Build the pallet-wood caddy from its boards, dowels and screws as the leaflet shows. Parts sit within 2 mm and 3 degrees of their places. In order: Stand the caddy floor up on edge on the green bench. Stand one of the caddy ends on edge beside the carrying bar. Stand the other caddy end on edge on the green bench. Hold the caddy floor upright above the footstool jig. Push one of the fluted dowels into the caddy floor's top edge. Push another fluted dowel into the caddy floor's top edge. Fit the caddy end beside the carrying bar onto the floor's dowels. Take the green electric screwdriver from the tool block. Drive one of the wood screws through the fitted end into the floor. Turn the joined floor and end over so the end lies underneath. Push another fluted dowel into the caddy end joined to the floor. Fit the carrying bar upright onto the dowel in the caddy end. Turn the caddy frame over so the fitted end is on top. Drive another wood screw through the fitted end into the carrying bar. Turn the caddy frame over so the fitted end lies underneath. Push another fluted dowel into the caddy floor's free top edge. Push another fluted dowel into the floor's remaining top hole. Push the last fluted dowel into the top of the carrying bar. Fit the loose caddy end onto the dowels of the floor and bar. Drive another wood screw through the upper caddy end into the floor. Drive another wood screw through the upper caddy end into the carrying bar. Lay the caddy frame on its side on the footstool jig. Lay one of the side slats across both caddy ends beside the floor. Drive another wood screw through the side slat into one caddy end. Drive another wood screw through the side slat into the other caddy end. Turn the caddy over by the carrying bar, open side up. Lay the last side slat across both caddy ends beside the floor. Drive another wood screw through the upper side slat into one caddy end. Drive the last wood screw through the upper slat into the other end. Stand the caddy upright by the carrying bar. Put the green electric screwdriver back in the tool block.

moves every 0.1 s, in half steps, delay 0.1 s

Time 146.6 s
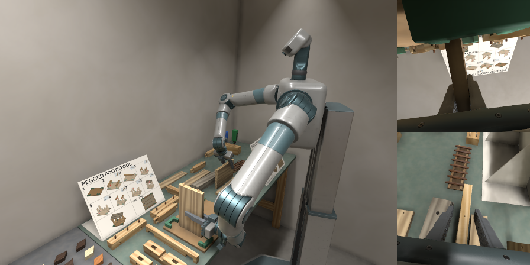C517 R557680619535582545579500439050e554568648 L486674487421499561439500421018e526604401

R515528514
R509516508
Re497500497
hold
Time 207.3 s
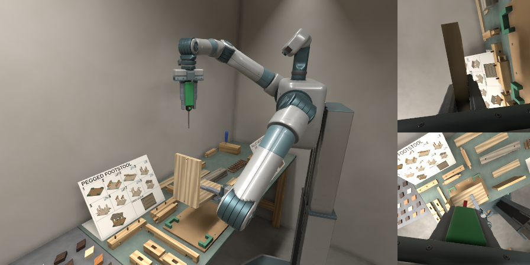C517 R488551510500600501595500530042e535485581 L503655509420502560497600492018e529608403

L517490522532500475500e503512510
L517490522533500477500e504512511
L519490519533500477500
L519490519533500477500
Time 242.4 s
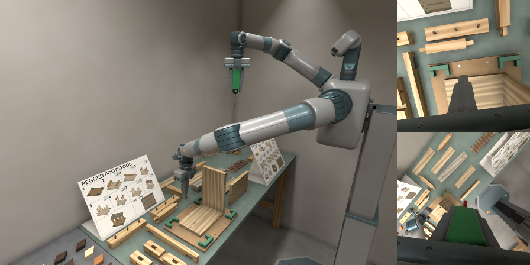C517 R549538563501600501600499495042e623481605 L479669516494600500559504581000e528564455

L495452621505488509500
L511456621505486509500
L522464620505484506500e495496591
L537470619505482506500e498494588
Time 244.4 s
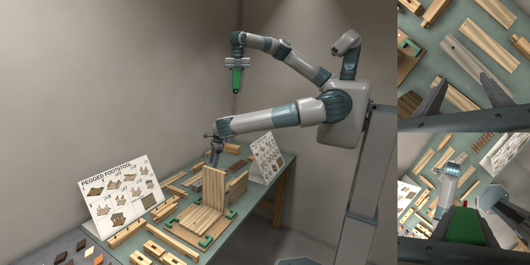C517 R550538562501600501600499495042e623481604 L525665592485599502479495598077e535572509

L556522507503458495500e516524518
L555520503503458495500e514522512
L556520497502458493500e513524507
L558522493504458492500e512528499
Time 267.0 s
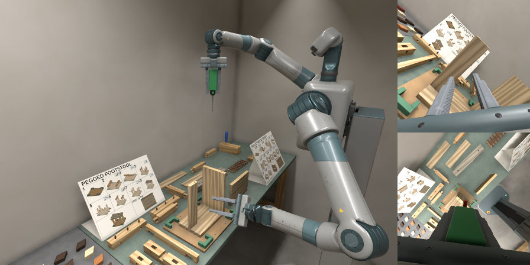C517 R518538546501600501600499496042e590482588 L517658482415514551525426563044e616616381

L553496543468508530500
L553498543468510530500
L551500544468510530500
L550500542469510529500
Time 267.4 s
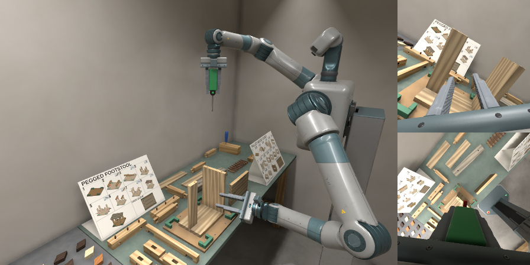C517 R518538546501600501600499496042e590482588 L525657488416511553538443573044e620618384

L550504542469510529500
L549506541469510529500
L549508541469510529500
L546508540470510530500
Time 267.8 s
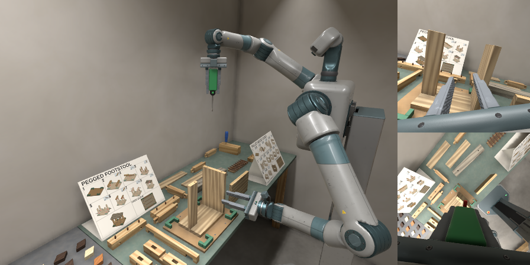C517 R518538546501600501600499496042e590482588 L534658497418506556552469580044e624621389

L543510540472510529500
L537510542474508528500
L520508543480506523500
L500504543485506517500e488526530
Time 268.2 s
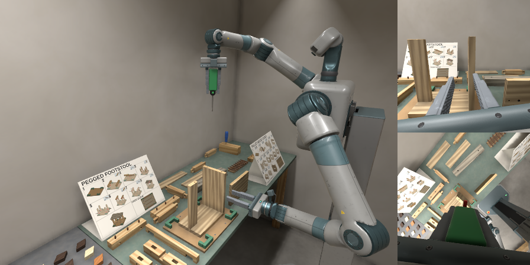C517 R518538546501600501600499496042e590482588 L540660503420502560559490580044e626623392

L485502537492504509500e482524526
L480498526
L487498515
hold
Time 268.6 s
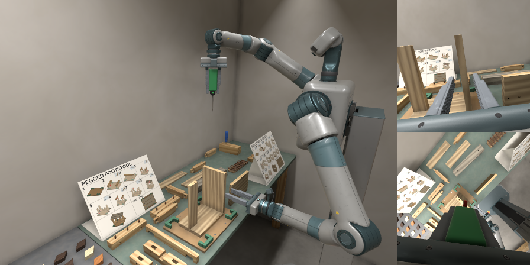C517 R518538546501600501600499496042e590482588 L539661509421500561561500579044e624627397

hold
hold
hold
L495498506
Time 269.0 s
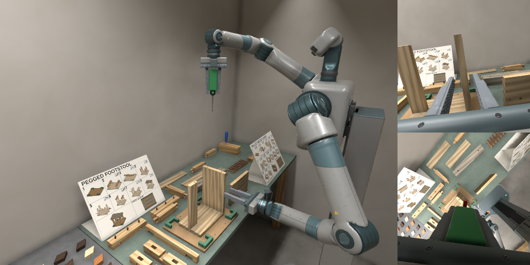C517 R518538546501600501600500496042e590482588 L538661510421501561561500579044e624628398

L484498515
L466498528
L453498541
L442498550
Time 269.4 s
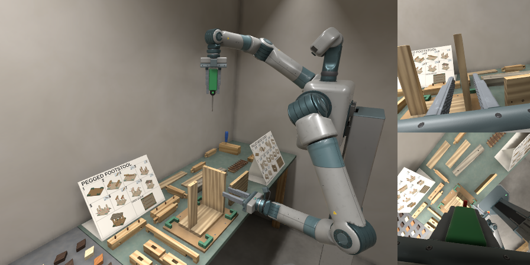C517 R518538546501600501600500496042e590482588 L535661512421501561561500579044e623630400

L437496553501500502500
L441496551
L446498544e473532556
L457498536e481524547
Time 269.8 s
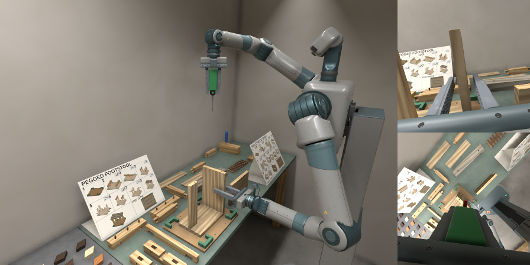C517 R518538546501600501600499496042e590482588 L523661522421499561561500579044e618637412

L469498529e485518539
L481498517e491512527
L490498510e495508516
L498498504e497504510
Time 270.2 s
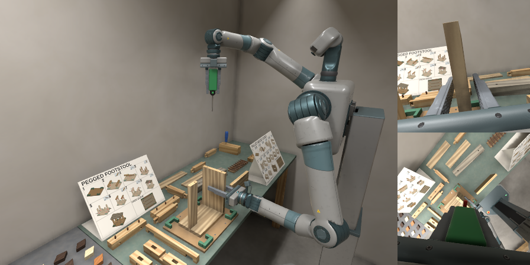C517 R518538546501600501600499496042e590482588 L517661527421499561561500579044e616640417

L501498502e499502506
Le501502504
L503498500500500500460
L503498500500500500460
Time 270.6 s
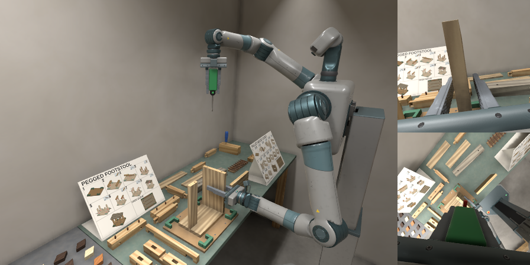C517 R518538546501600501600499496042e590482588 L516661527421500561561500579032e616640417

L503498500500500500468
hold
hold
hold
hold
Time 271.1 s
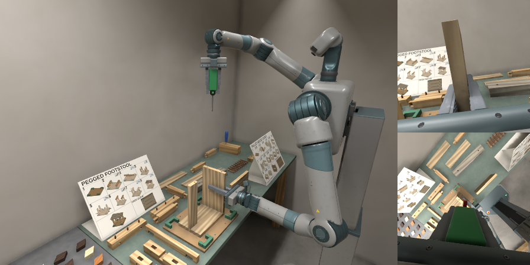C517 R518538546501600501600499496042e590482588 L516661527421500561561500579018e616640418

hold
hold
hold
hold
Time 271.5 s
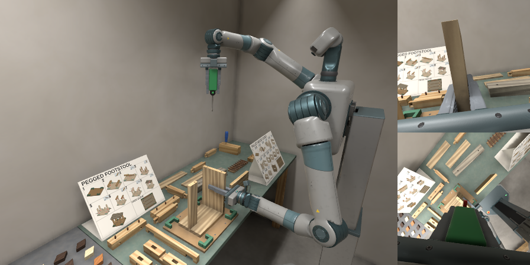C517 R518538546501600501600499496042e590482588 L516661527421500562562500579018e616640417

hold
hold
hold
hold
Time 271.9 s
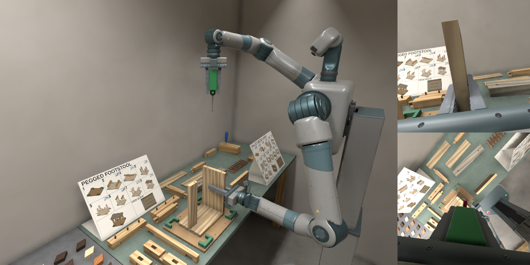C517 R518538546501600501600499496042e590482588 L516661527421500562562500579018e616640417

hold
L504498499500498500500
L503496500
L504490499
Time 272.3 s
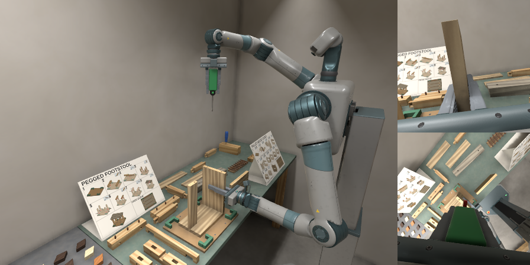C517 R518538546501600501600499496042e590482588 L516661527421500561561500579018e616640418

L503480500e515500509
L503464498497500502500e529500515
L500452497493500508500e543500523
L500454493482500516500e546500527
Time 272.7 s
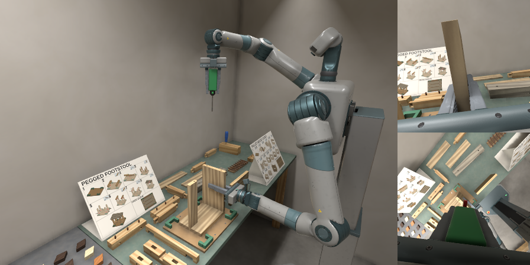C517 R517538546501600501600499496042e590482588 L516657527421500562562500579018e621640419

L494460489474498522500e542500531
L492470486468498527500e535500529
L491478485465498530500
L491486485465500530500
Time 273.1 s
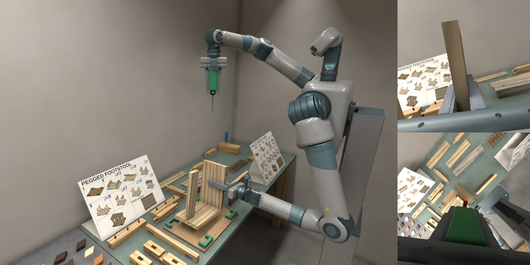C517 R518538546501600501600499496042e590482588 L514652525421500561560521577018e627640424

L491492485462500529500
L491494485462500529500
L492496483463500531500
L492498483463498531500
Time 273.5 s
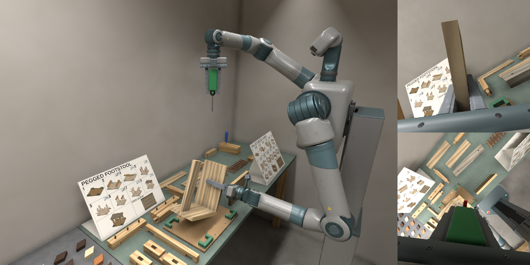C517 R518538546501600501600499496042e590482588 L512651522421500561554547570018e628639424

L491498485463498531500
L491500485460500531500
L491500485460500530500
L492500483460500530500
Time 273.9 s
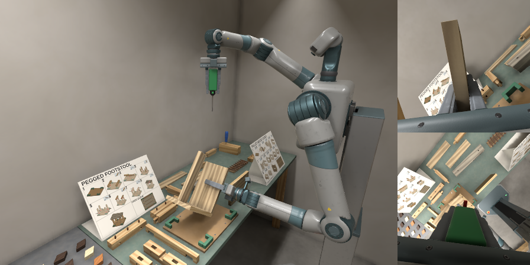C517 R517538546501600501600499496042e590482588 L510652519421500561544570557018e627639422

L491500482463500531500
L489500483463500531500
L489500483463500531500
L489500483462500529500
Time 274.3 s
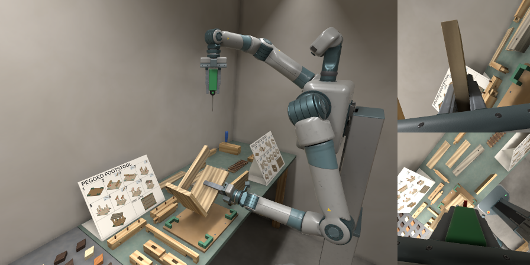C517 R518538546501600501600499496042e590482588 L508653516421500561530587540018e625639419

L489500483462500529500
L489500483462498529500
L488500481463498531500
L490500480463498531500
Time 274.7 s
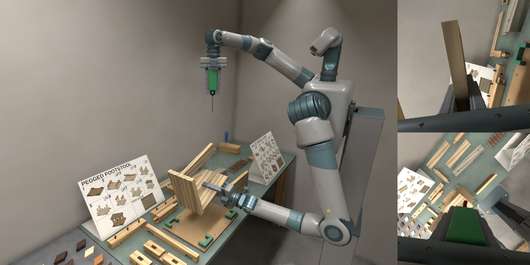C517 R517538546501600501600499496042e590482588 L506654513421500561517596522018e624639418

L490500480462500529500
L490502480462500529500
L488502481462500529500
L487502480465500530500
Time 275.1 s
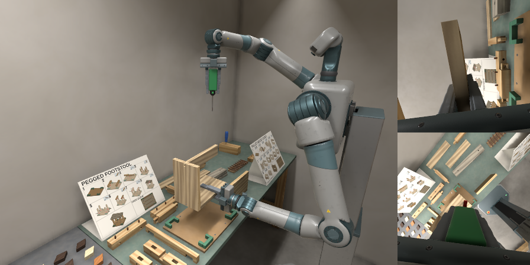C517 R517538546501600501600499496042e590482588 L503655510421500561498600497018e621638416

L487500480464500528500e479498483
L487500480464500528500e479496483
L487500480464500528500e482498486
L486500478465500530500
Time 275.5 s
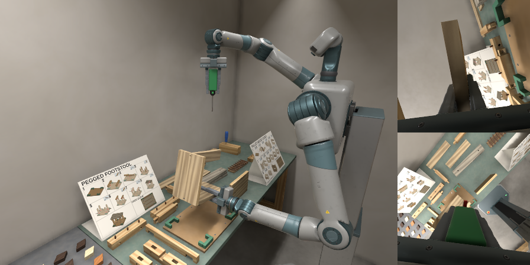C517 R517538546501600501600499496042e590482588 L501656507421500561484596478018e619638413

L486500478465498530500
L486500478466498528500
L487500480465498527500
L486500478465500527500
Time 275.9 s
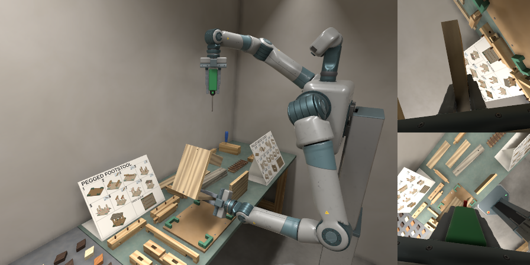C517 R518538546501600501600499496042e590482588 L497657502421500561466583456018e617637411

L487500477465500527500
L486500475465500527500
L486498475467500526500
L485498477468500527500
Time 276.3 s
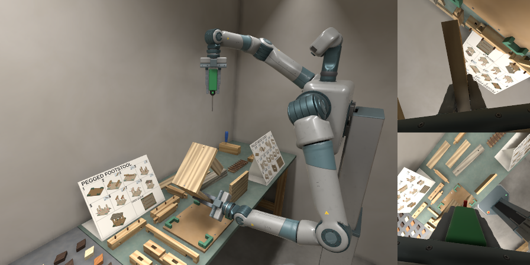C517 R517538546501600501600499496042e590482588 L495658499421500561455568441018e615636409

L485496477468500527500
L485498477466498528500
L485498477467498526500
L485502477467498526500
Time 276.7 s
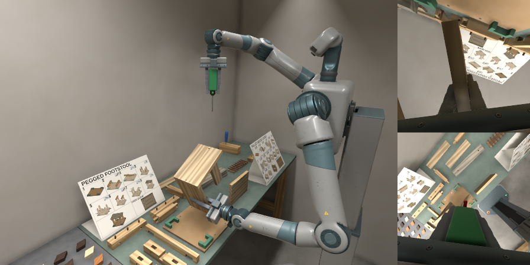C517 R517538546501600501600499496042e590482588 L491658494421500561445542428018e613636407

L485506477467500526500
L485518477467500526500
L485528477468500524500e490508513
L486536478473498521500e497512525
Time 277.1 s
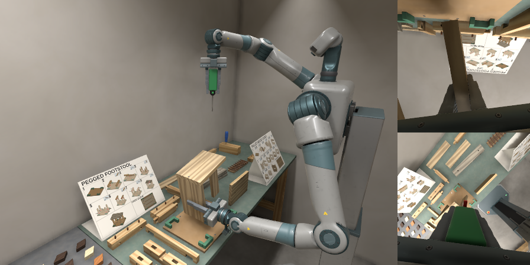C517 R518538546501600501600499496042e590482588 L488662490421500561440515422018e611636406

L489540483479498516500e499514531
L496540488487498510500e498514530
L500536493
L500530497
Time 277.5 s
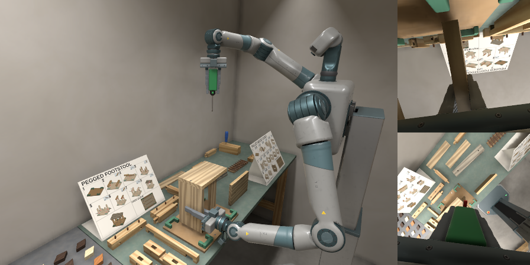C517 R517538546501600501600499496042e590482589 L486668487420500561439501420018e611637410

L503524500
L503516500
L504508502
L503502500
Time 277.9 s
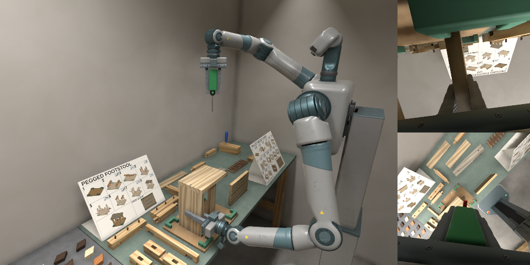C517 R517538546501600501600499496042e590482588 L486673487420500560440501420018e611639413

hold
hold
hold
hold
hold
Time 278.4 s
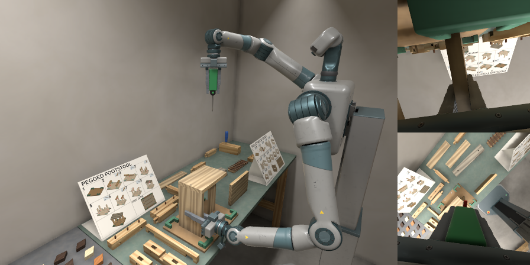C517 R518538546501600501600500496042e590482588 L486673487420500560440500420018e611639413

L503502500
hold
L503504500
hold
hold
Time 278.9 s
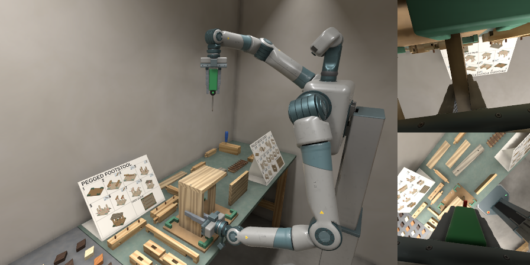C517 R518538546500600501600500496042e590482588 L486673487420500560440500420018e611639414

hold
hold
hold
hold
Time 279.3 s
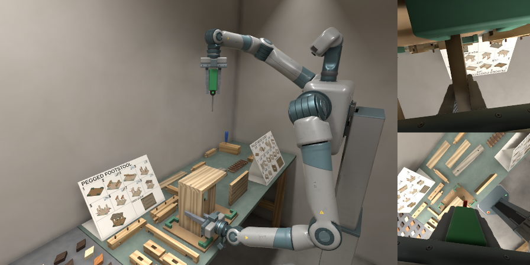C517 R518538546501600501600500496042e590482588 L486673487420500560440500420018e610639414

L506504501
hold
hold
hold
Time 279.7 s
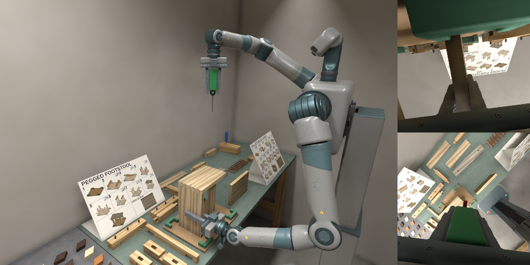C517 R518538546501600501600499496042e590482588 L486673487420500560440500420018e611639414

hold
hold
hold
hold
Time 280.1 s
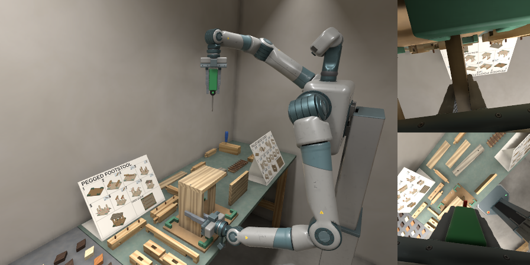C517 R518538546501600501600500496042e590482588 L486673487420500560440500420018e611639414

hold
hold
hold
hold
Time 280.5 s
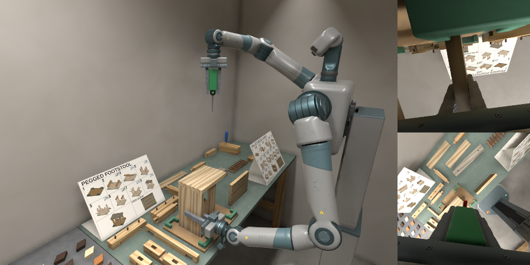C517 R518538546501600501600500496042e590482588 L486673487420500560440500420018e611639414

hold
hold
hold
hold
hold
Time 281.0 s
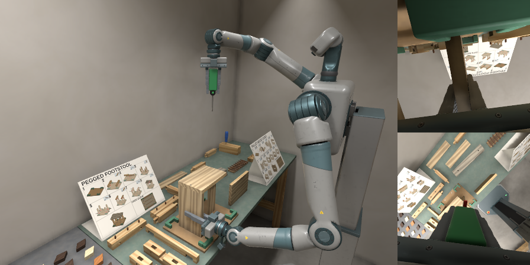C517 R518538546501600501600500496042e590482588 L486673487420500560440500420018e611639414

R498492491495500504500
R493488480489498509500
R484480462481496515500
R476472446474494522500
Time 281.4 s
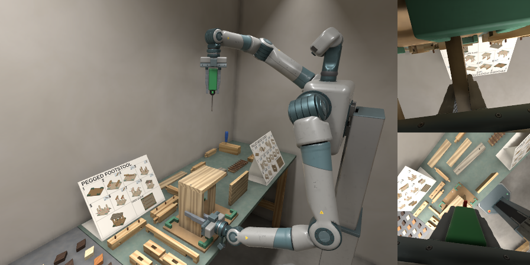C517 R517537544499600498600501496042e590482589 L486673487420500560440500420018e611639414

R471462436468492527500
R470454435466492528500
R472446438464494528500
R474440440464496528500
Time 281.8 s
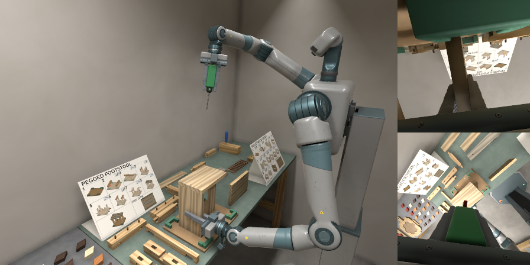C517 R511531533483596479599517499042e592484594 L486673487420500560440500420018e611639414

R476434443464496528500
R478428449465496530500
R482422453465496530500
R485416458465496527500e513510530
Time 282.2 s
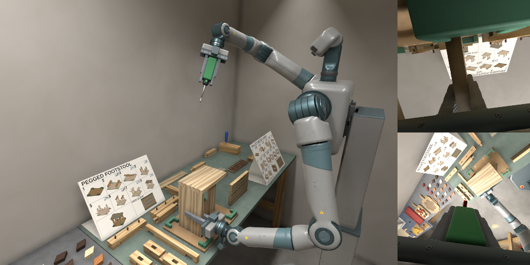C517 R506520523469586459594533496042e594486600 L486673487420500560440500420018e611639414

R488410464465496527500
R490406470464498528500
R492402476464498528500
R495398484464498528500
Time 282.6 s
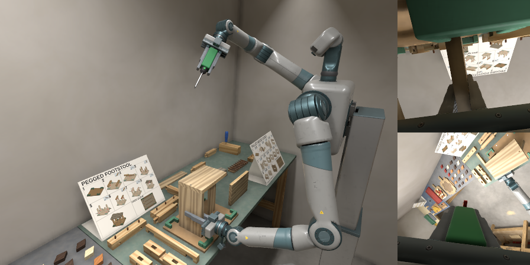C517 R503505517457569442588546489042e596488606 L486674487420500560440500420018e611639414

R500392490464500528500
R501390494464500528500
R504386502464500528500
R506386511464500528500
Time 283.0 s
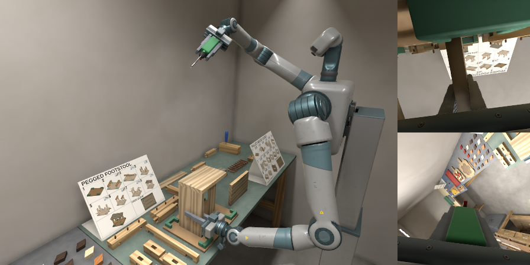C517 R502490515448550430581555480042e598490610 L486674487420499560440500420018e611639414

R509384518464502528500e514522535
R512384526462502526500e516524533
R516380533462502526500
R520380543462502526500
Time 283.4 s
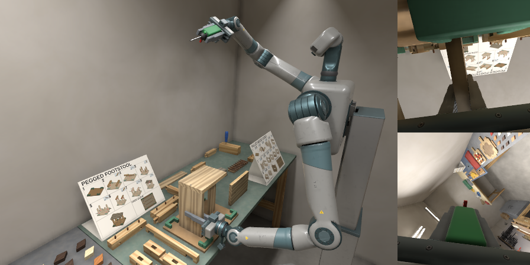C517 R503468518441521422570562464042e601495618 L486674487420499560440500420018e611640414

R521382550462504526500
R522384559461504528500
R526384566461504528500
R529388574461504528500
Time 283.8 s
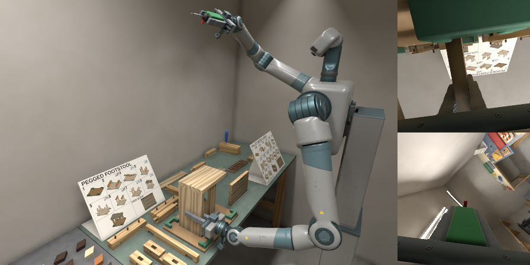C517 R506447526438493422559562448042e603501623 L486674487420499560440500420018e611640414

R532390581461504525500
R536394589461506525500
R536398596461506525500
R539404604461506525500
